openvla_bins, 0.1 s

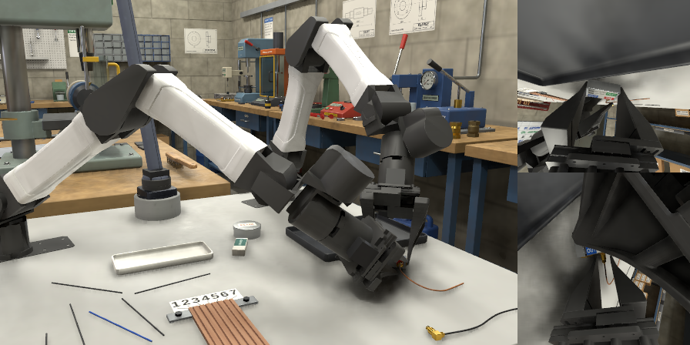R 211 139 704, 82 54 20, 57 -80 -16, 21. L 215 135 748, -19 89 -41, 95 6 -30, 51. Camera 308, -1 -98 -21

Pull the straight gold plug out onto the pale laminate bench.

129 128 129 128 128 127 42 128 128 128 128 128 128 140
